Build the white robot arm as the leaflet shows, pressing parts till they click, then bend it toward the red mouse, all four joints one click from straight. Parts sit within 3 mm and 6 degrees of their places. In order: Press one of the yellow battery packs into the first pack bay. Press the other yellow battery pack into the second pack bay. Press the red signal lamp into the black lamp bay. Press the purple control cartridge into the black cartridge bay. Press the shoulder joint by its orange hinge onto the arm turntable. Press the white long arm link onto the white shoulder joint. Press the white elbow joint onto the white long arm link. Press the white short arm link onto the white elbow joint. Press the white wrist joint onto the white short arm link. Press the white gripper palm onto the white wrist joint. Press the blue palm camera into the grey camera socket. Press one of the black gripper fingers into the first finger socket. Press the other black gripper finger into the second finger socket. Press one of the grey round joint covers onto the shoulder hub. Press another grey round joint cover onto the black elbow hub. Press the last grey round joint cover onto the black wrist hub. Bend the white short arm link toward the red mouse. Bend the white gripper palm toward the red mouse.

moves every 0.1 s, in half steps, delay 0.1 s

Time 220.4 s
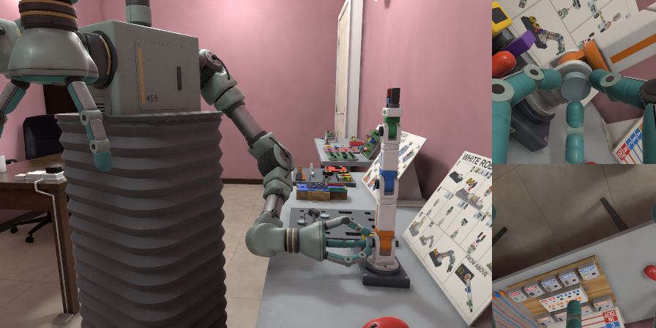C511 R442516356500600500590500543142t500418647i571541647m429541647e374471345 L569582432598496480496400500031t500525645i521489645m480490645e524547502

L469500576506500531500t500502501e525492581
L480498604509498548500t500502500m498498501e542476613
L498496624511498562500i501499501m498499501e552456633
L505496631512498566500t500501500e553438638
L508496631511498569500e552422633
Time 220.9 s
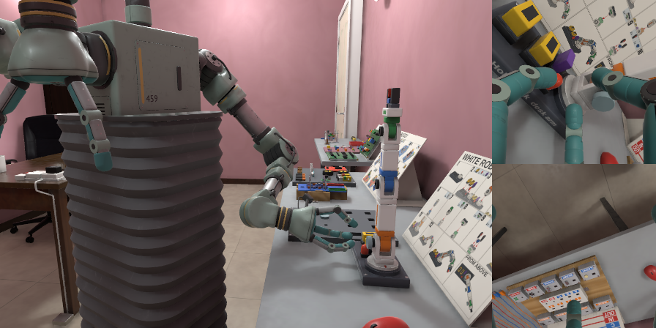C511 R442516356500600500590500543142t500418647i571541647m429541647e374471345 L565583450595525481524403495038t500527646i523487646m477487646e531543523

L508496628511498569500e548404629
L510498630514498569500e544390622
L510498630514498569500e534376619
L509498633513498570500
L509498633513498570500
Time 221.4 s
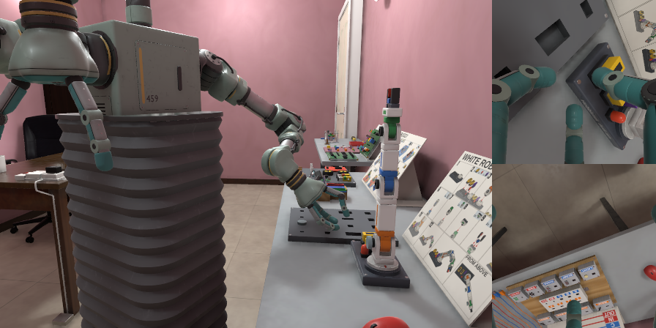C511 R442516356500600500590500543142t500418647i571541647m429541647e374471345 L566584480567573488571431486039t500528646i524486647m476487646e541521553

L511498632511498569500
L512500630511498569500
L512498620511498564500
L512498606509498558500
L508498574505498544500
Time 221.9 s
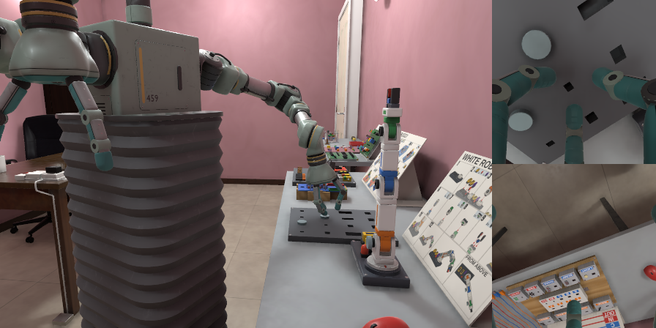C511 R442516356500600500590500543142t500418647i571541647m429541647e374471345 L567586508524597497595476483039t500528646i524486647m476487646e540497573

L501498539502500523500
hold
hold
L498498501
L498502501
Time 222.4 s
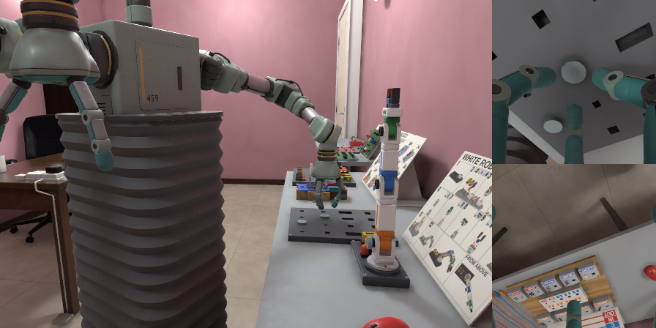C511 R442516356500600500590500543142t500418647i571541647m429541647e374471345 L568586520500600500598500483039t500528646i524486647m476487646e539493576

L498518501
L497538500
L497546500
L497542500
L497524500
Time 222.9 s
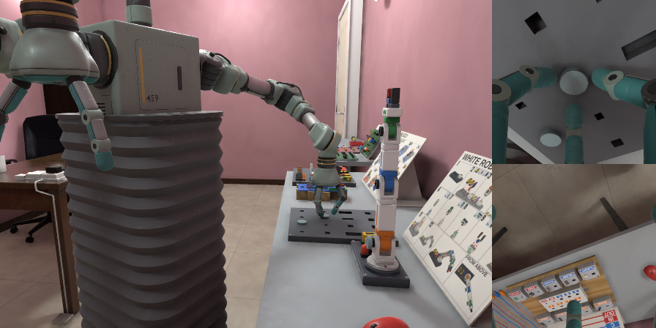C511 R442516356500600500590500543142t500418647i571541647m429541647e374471345 L568593520500600500598500483039t500528646i524486647m476487646e539496574

hold
L497500500i501500500
hold
Lm500499500
Lt500492500i493504500m507504500
Lt500498499i497501499m502501499
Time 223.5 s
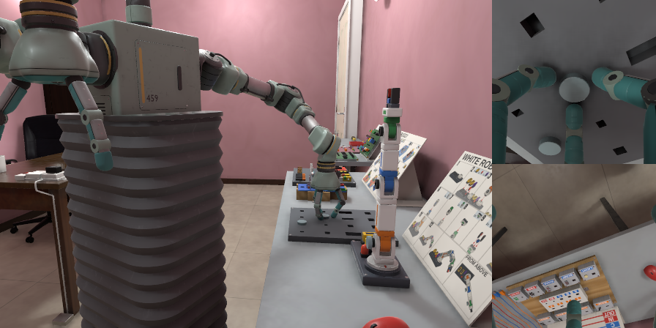C511 R442516356500600500590500543142t500418647i571541647m429541647e374471345 L567595520500600500598500483039t500527646i524486646m476487646e539498573

Lt500491497i488507496m512507496
Lt500484493i479512489m521512489
Lt500479490i475514485m525514485
Lt500481491i477513486m523513486
L498492501
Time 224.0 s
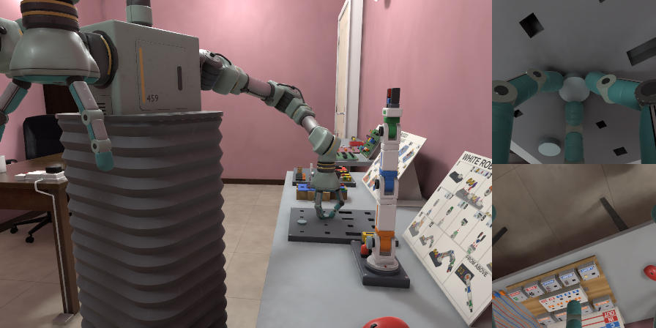C511 R442516356500600500590500543142t500418647i571541647m429541647e374471345 L567595520500600500598500483024t500520645i517490645m483491645e540498573

L498484501
L500472500
L500462500
L498450484500500493500
L493438458497500480500
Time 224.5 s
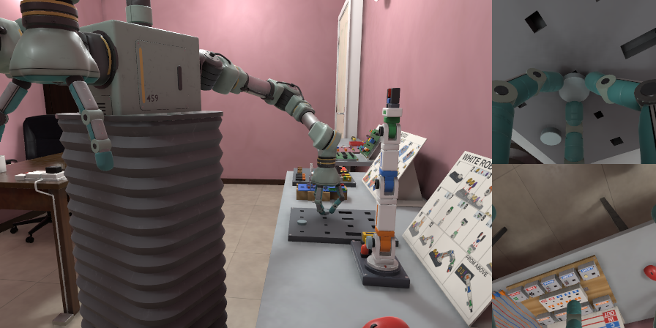C511 R442516356500600500590500543142t500418647i571541647m429541647e374471345 L568590520501600500599499483024t500520645i517490645m483491645e539496574

L489434426494500462500
L487438402492500449500
L486444388491500442500
L487448382490500440500
L487450382489500438500
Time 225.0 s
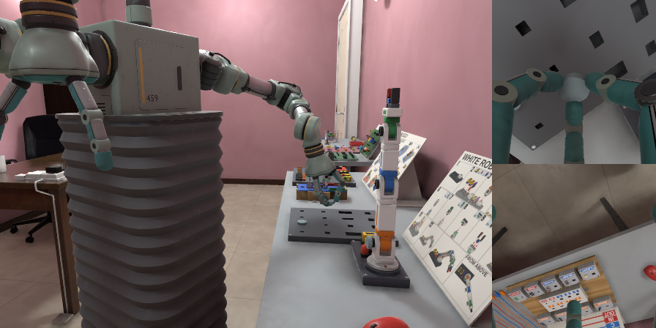C511 R442516356500600500590500543142t500418647i571541647m429541647e374471345 L566577503530595496594470483024t500520645i517490645m483491645e541497571

L487450382487498440500
L488450384487498440500
L488450384489500438500
L487452385491500437500e496592368
L488452384491500437500
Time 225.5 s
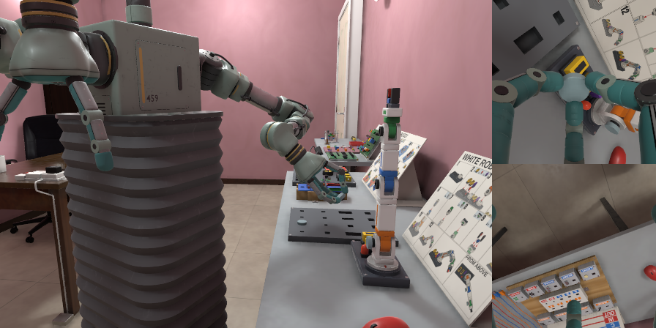C511 R442516356500600500590500543142t500418647i571541647m429541647e374471345 L565564472575565487564424489024t500520645i517490645m483491645e547515547

L490452386489500438500
L490452386489500438500
L492452389489500438500
L497454392490500440500e474530388
L506462408491500452500e480514410
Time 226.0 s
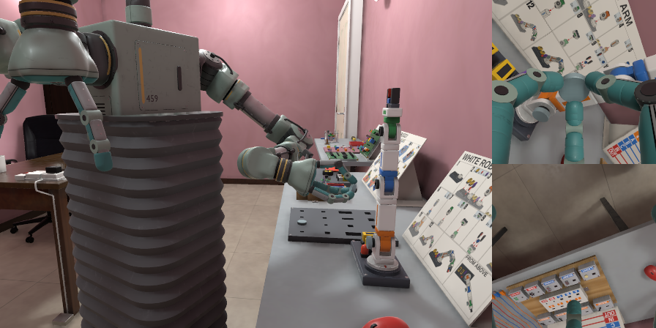C511 R442516356500600500590500543142t500418647i571541647m429541647e374471345 L563552444597521484520402496024t500520645i517490645m483491645e540533518

L518472434495500466500e492498436
L521482462497502482500
hold
L504496499
hold
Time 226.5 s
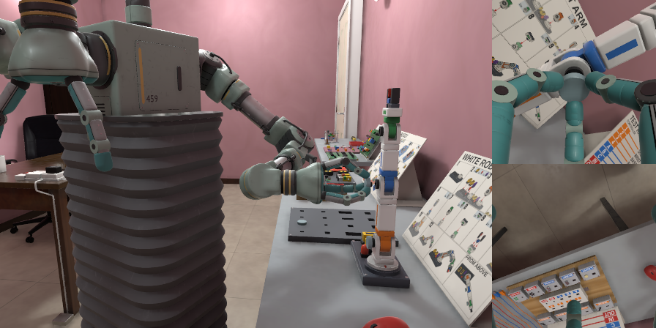C511 R442516356500600500590500543142t500418647i571541647m429541647e374471345 L566547432599500483500400500024t500520645i517490645m483491645e538533504

L500498503500500500500
hold
hold
L501498502498500494500
L506498501497498490500
L507498502497498490500
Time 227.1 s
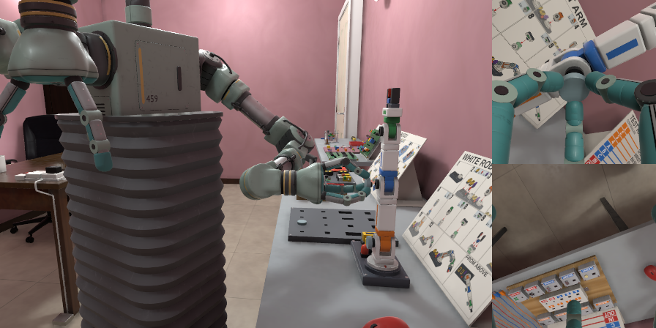C511 R442516356500600500590500543142t500418647i571541647m429541647e374471345 L567547432599499483499400500024t500520645i517490645m483491645e538533504

L507498502m523512487
L507498502
L507498502
L507498502
L507498502
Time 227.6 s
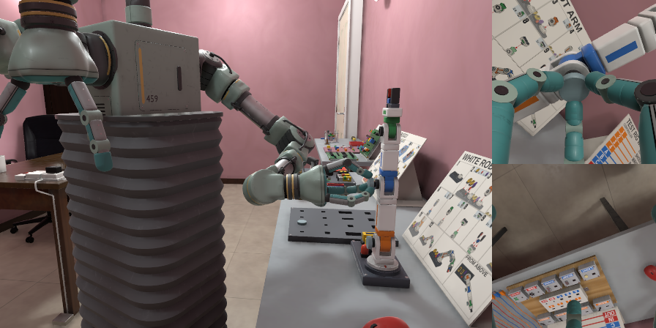C511 R442516356500600500590500543142t500418647i571541647m429541647e374471345 L568547431599494484494400501024t500520645i517490645m483490645e538533503

L506498501
L506498501
L504498502
hold
hold
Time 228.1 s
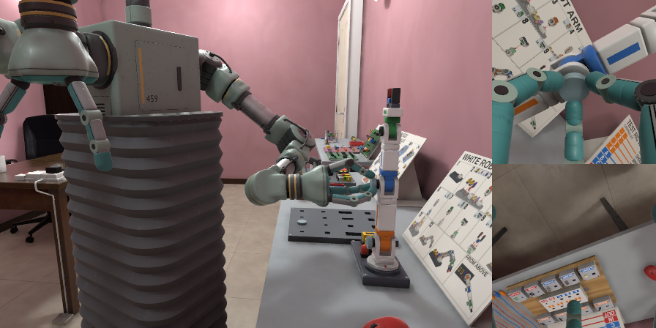C511 R442516356500600500590500543142t500418647i571541647m429541647e374471345 L570547431599494484494400501024t500520645i517491645m483491645e539532503

hold
L506498501
L508498501
L511498502
L514498502
L517498500
L518498501
L520498500
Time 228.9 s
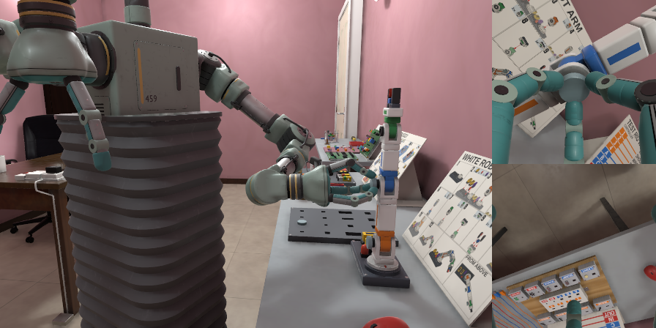C511 R442516356500600500590500543142t500418647i571541647m429541647e375471345 L570547431599494484494400501023t500520645i518491644m484491645e539532503

hold
hold
hold
L511498502
L505498504
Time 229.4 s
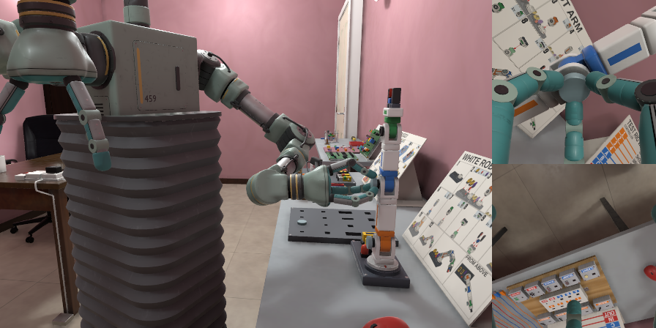C511 R442516356500600500590500543142t500418647i571541647m429541647e375471345 L570547431599494484494400501023t500521645i518491644m484491644e540531502

L498498504
L494498505
hold
L495498504
hold
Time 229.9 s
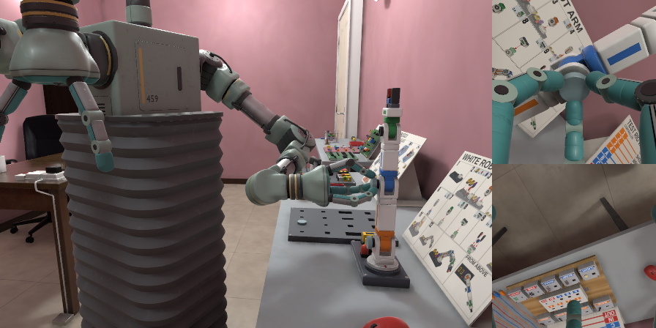C511 R443516356500600500590500543142t500418647i571541647m429541647e375471345 L570547431599494484494400501024t500521645i518491645m484491645e539532503

hold
Lm522513486
Lt500491496i488507494m512507494
Lt500499500i499500500m501500500
Lt500501500i501499500m499499500
Lt500502500i502499500m498498500
Lt500502499i502499499m498499499
hold
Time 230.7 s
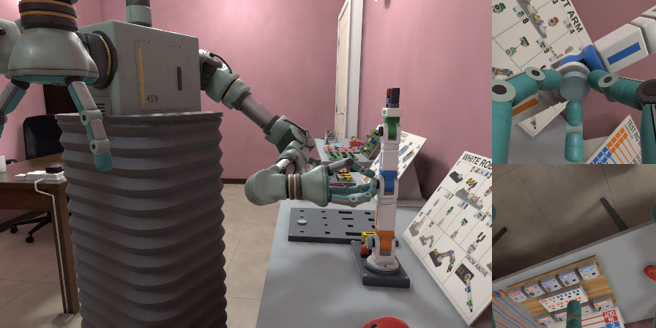C511 R442516356500600500590500543142t500418647i571541647m429541647e374471345 L569547431599494484494400501029t500524646i520490645m481490645e539533503

Li501499500m499499500
L500496503t500502501i502498501m497498501
L488502514501500504500t500502501i503498501m496497501
L468510534504500515500t500503501i503498501m496498501
L454524562506500531500i502498501
L454536589507500550500m499499501e489526583
L464544606509500563500m499499501
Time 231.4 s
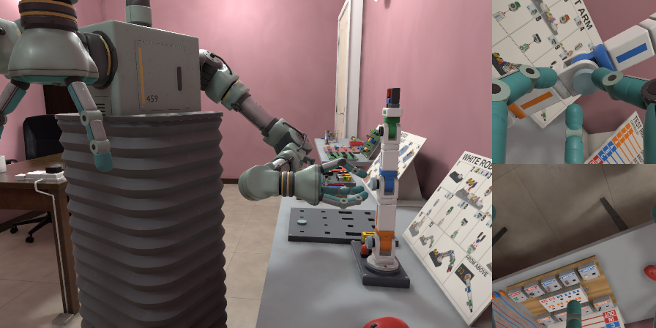C511 R442516356500600500590500543142t500418647i571541647m429541647e374471345 L565550436599504484504400499038t500527646i523487646m477487646e537536508

L472546613510500567500
L475548614511500569500
L474548612511500569500
L475548611511500569500e514450609
L476550612511500569500
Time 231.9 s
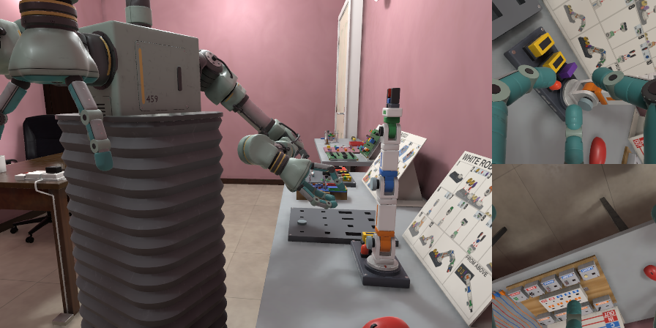C511 R442516356500600500590500543142t500418647i571541647m429541647e374471345 L557562462582555486554417491040t500528646i524486646m476486647e536537534

L478550614513498570500
L478552614513498570500
L476550612513500570500
L476552612511500569500
L479548606509500566500
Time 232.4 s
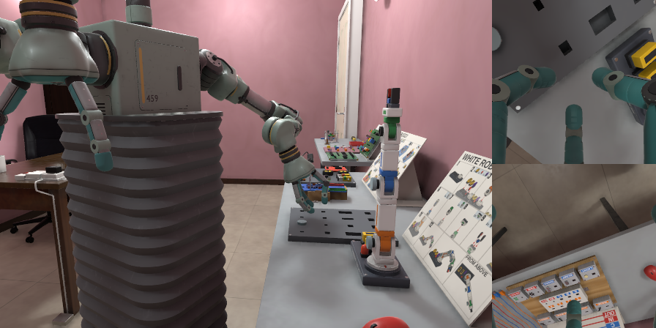C511 R442516356500600500590500543142t500418647i571541647m429541647e374471345 L550576488540592494590460484040t500528646i524486646m476486647e539518561

L482542593509500558500
L487528567505500544500
L492514533
hold
hold
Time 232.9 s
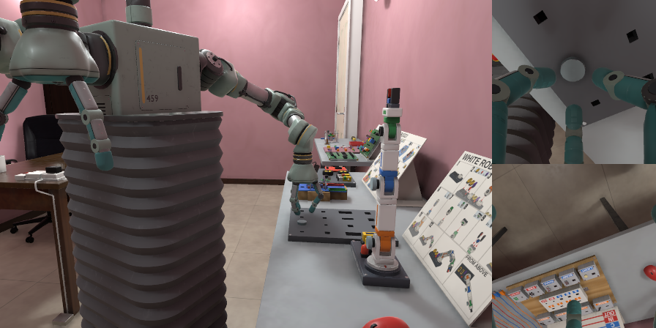C511 R442516356500600500590500543142t500418647i571541647m429541647e374471345 L546585507500600500599500483040t500528646i524486646m476486647e536506574

L498498501
L498502501
L498520501
L498540501
L498548501
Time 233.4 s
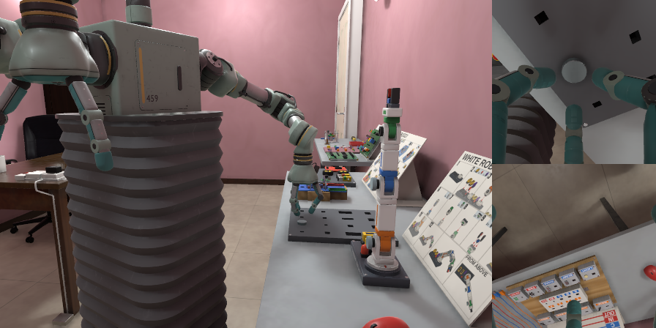C511 R442516356500600500590500543142t500418647i571541647m429541647e374471345 L546587507500600500599500483040t500528646i524486646m476486647e536507573

L498542501
L498524501
L498510501
hold
hold
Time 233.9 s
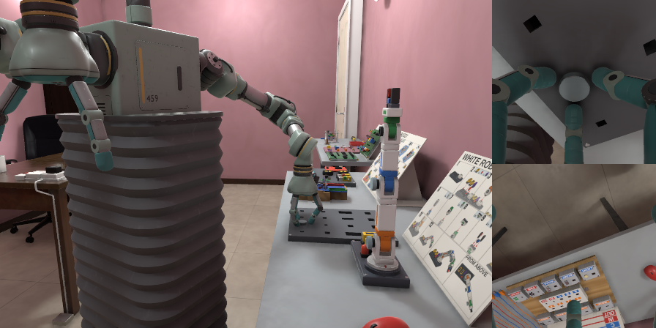C511 R442516356500600500590500543142t500418647i571541647m429541647e374471345 L546595507500600500599500483039t500528646i524486646m476486646e535511572

hold
Lt500493500i494504500m507504500
Lt500489500i491506500m510506500
Lt500498499i497502499m503502499
Lt500492497i489506495m511507495
Lt500485492i480511488m520511488
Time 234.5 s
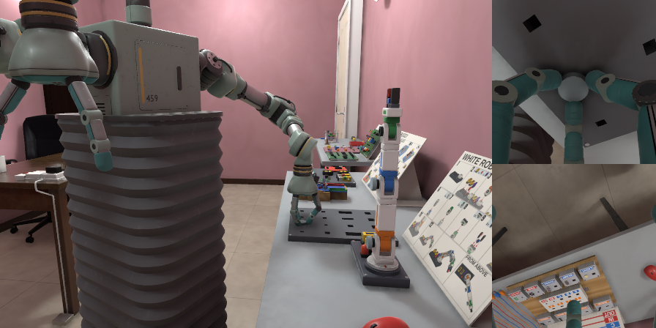C511 R442516356500600500590500543142t500418647i571541647m429541647e374471345 L546595507500600500599500483027t500521647i519489647m481489647e535511572

Lt500480490i475514485m525514485
L498494501
L498484501
L498472501
L498462501
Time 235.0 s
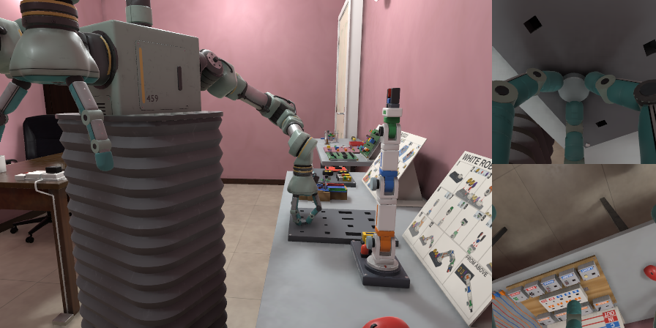C511 R442516356500600500590500543142t500418647i571541647m429541647e374471345 L546594507500600500599500483024t500520645i517490645m483491645e535511572

L501450494499500488500
L505440484496500468500
L512436466492500449500
L519440448488500437500
L524448435487500432500
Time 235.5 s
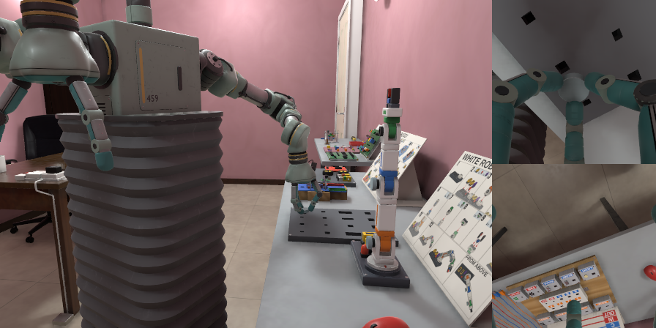C511 R442516356500600500590500543142t500418647i571541647m429541647e374471345 L547583504517598498597482483024t500520645i517490645m483491645e536507573

L529456426487500430500
L533462423487500430500i477514486m523512486
L533466423487500430500
L533468423487500430500
L531468424487500430500
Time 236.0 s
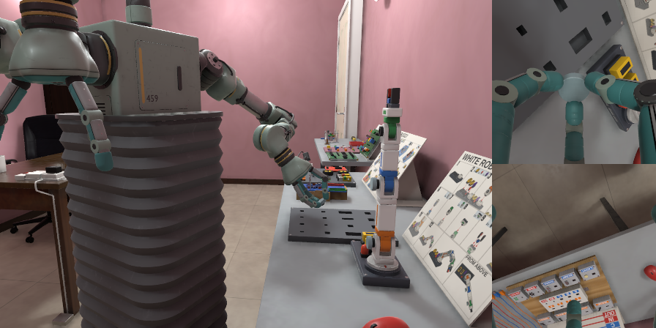C511 R442516356500600500590500543142t500418647i571541647m429541647e374471345 L556572487567574489573432487024t500520645i517490645m483491645e534524561

L528466424489500431500
L527462425489502431500
L524456425489502428500
L522450426487502430500
L517440425490502443500
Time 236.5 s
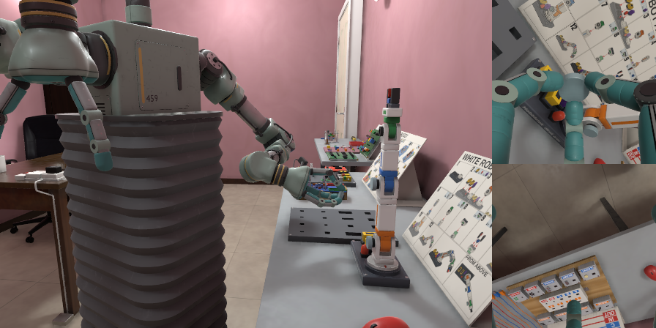C511 R442516356500600500590500543142t500418647i571541647m429541647e374471345 L564563468595525483525403495024t500520645i517490645m483491645e531539544

L513426423
L507412422497500490500e523494420
L501404424499500498500
L495400429
L489398436
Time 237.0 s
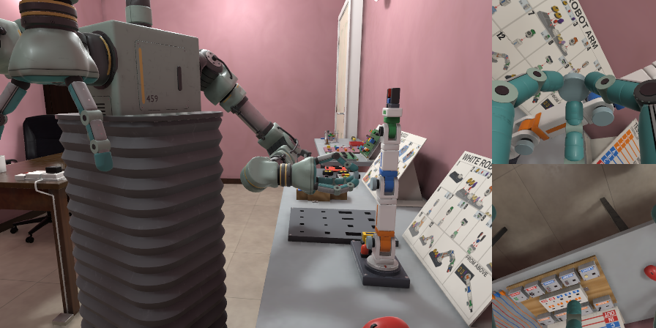C511 R442516356500600500590500543142t500418647i571541647m429541647e374471345 L567545450598500483500400500024t500520645i517490645m483491645e534540525

L489398441i477515485
L493400443
L500416450e515474429
L511438462
L514462479
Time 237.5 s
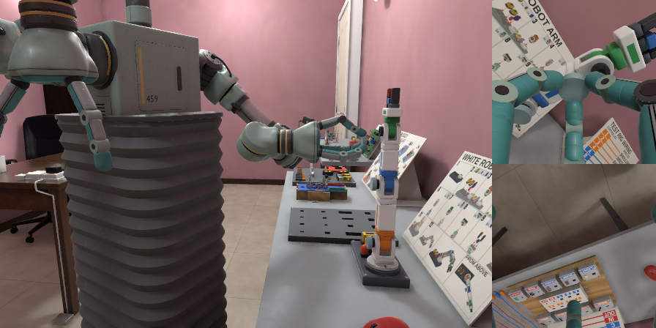C511 R442516356500600500590500543142t500418647i571541647m429541647e374471345 L565522435598500482500400500024t500520645i518491645m483491645e535538507

L510482493
hold
L500496503
hold
hold
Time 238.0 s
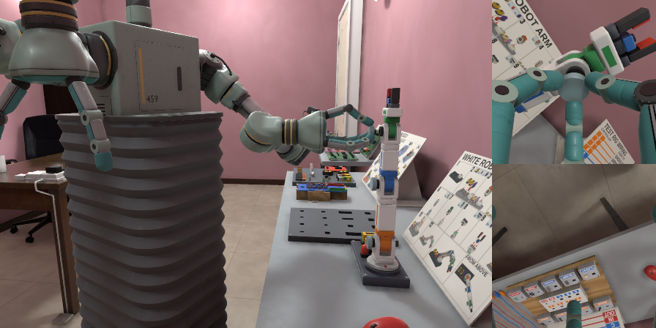C511 R442516356500600500590500543142t500418647i571541647m429541647e374471345 L567517432598500482500400500024t500520645i518491645m483491645e537535504

hold
L504498502499500498500
L507498502499500496500
L508498504
L507498502
L506496501
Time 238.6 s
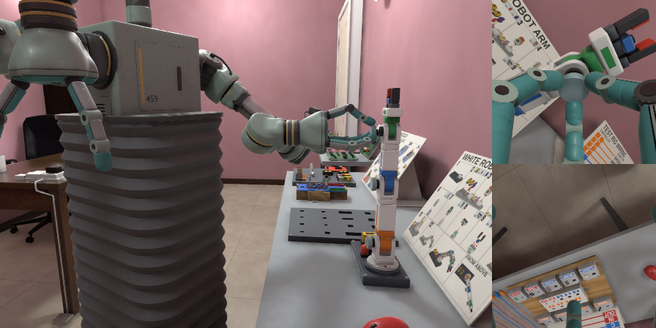C511 R442516356500600500590500543142t500418647i571541647m429541647e374471345 L568517431598498482498400500024t500520645i518491645m483491645e538534504

L506496501
L505498504
L507498502
L507498502
L507498502
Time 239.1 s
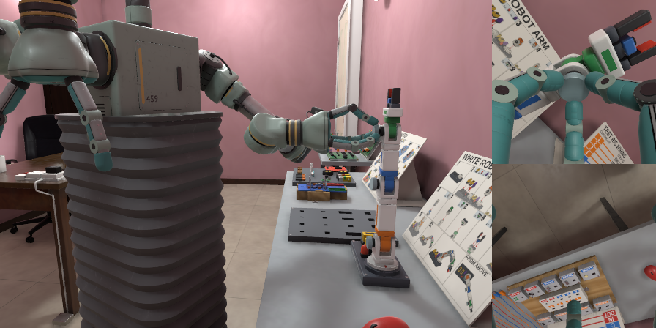C511 R442516356500600500590500543142t500418647i571541647m429541647e374471345 L570517431598498482498400500024t500520645i518491645m483491645e539533505

L504498502
hold
hold
L504498502500500503500
L508500501
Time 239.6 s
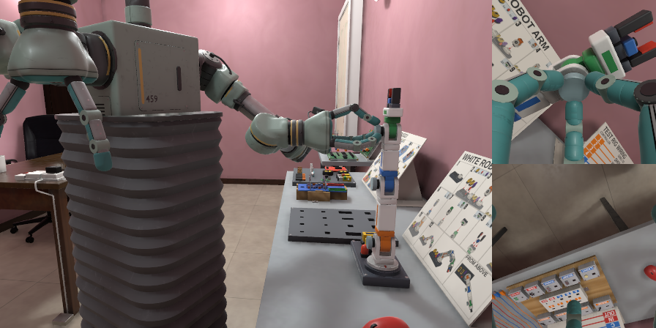C511 R442516356500600500590500543142t500418647i571541647m429541647e374471345 L570517431598498482498400500024t500520645i518491645m484491645e539532505

L511500502501500504500
L514500502502500506500
L517500500500500507500
L520502500500500507500
L520504500
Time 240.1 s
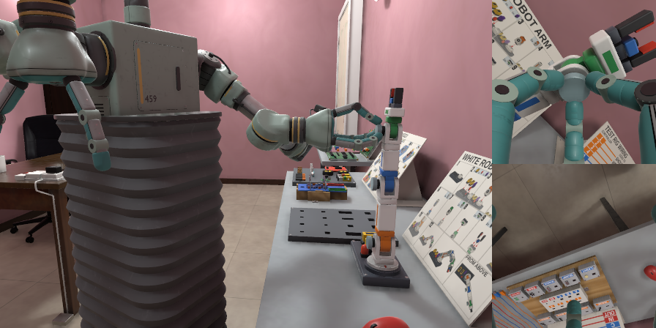C511 R442516356500600500590500543142t500418647i571541647m429541647e375471345 L571517431598502482502400500023t500521645i518492645m484491644e540532505

L518504501501500504500i476512486m521512488
hold
hold
L508508501500500497500
L500508503501500494500m522511486
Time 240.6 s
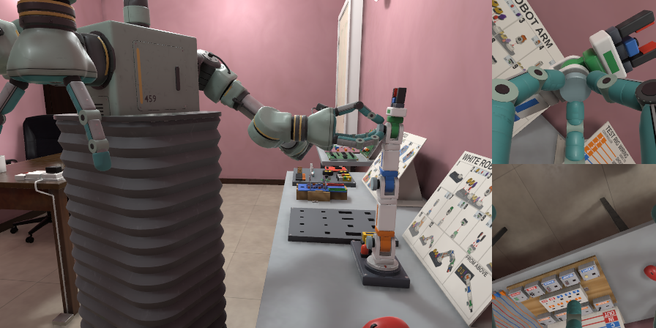C511 R442516356500600500590500543142t500418647i571541647m429541647e375471345 L572517431598503482503400500023t500522645i518492644m484492644e540532504

L494508505500500493500
L492508506500500493500
L491506504
L492502503
L492500503
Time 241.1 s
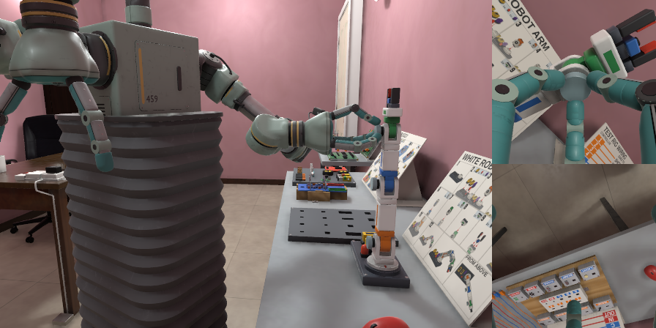C511 R443516356500600500590500543142t500418647i571541647m429541647e375471345 L570518431598498482497400500024t500522645i518492645m484492644e539533505

L495498504
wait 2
Lt500490496i487507494m512506494
Lt500501500i500501500m500501500
Lt500502500i501499500m499500500
Lt500502500i502499500m498499500
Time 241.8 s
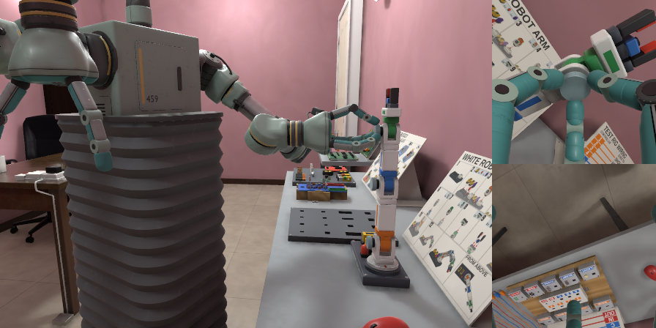C511 R442516356500600500590500543142t500418647i571541647m429541647e374471345 L570518431598498482498400500027t500523646i519492646m482491645e539533505

Lt500503500i502498500m498498500
Lt500508500i507495500m492495500
Lt500515500i513491500m486491501
Lt500512501i512491501m487491502
Lm491494501
hold
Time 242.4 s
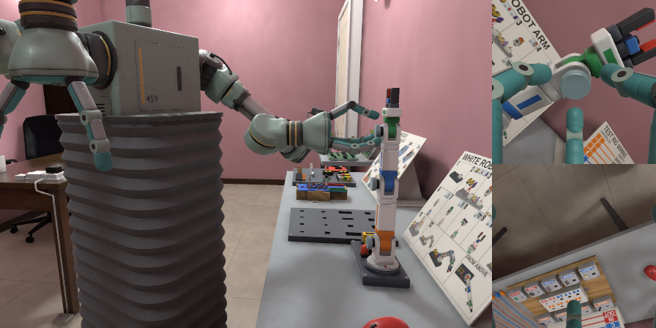C511 R442516356500600500590500543142t500418647i571541647m429541647e374471345 L570518431598498482498400500055t500537646i531483646m470484646e539533505

Lt500501500m498498500
Li501499500
L496496505484500502500
L492496506460500507500m499500500
L488500504436500511500
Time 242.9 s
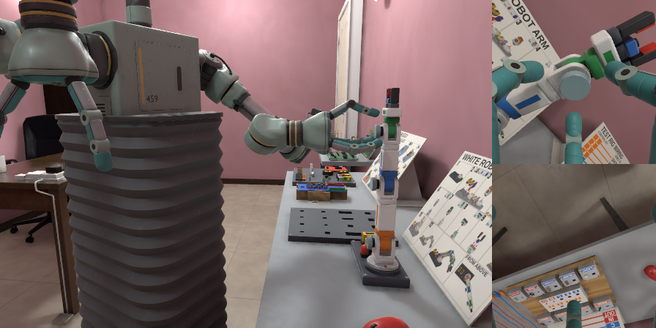C511 R442516356500600500590500543142t500418647i571541647m429541647e374471345 L569518431598498482499400506063t500540647i534480647m466480646e539533505

L488504504418500514500e469532496
L490510503409500515500e466534498
L494514502406502518500e464534499
L498518497406502518500e462536499
L502522496406500518500e462534499
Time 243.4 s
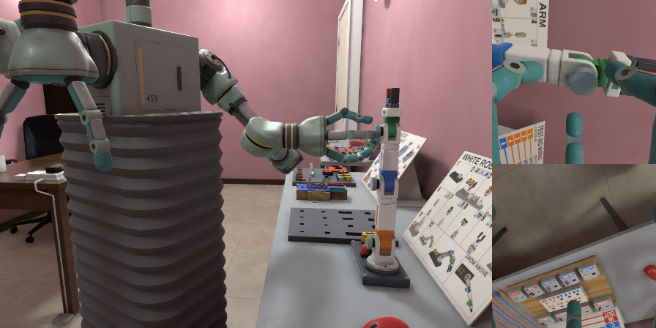C511 R442516356500600500590500543142t500418647i571541647m429541647e374471345 L567520431599499483511427567064t500540647i534480647m465480646e531541505

L507524492408500517500
L510526493414500515500
L514524492427502512500
L518520491443502510500
L525514494463500507500
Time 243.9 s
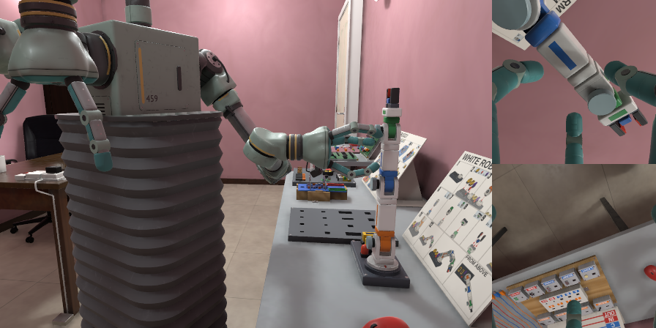C511 R442516356500600500590500543142t500418647i571541647m429541647e374471345 L570526429599500483517487598064t500540647i534480647m465480646e522549504

L531508494481500504500
L531502494
L526498495e522484496
L516498495
hold
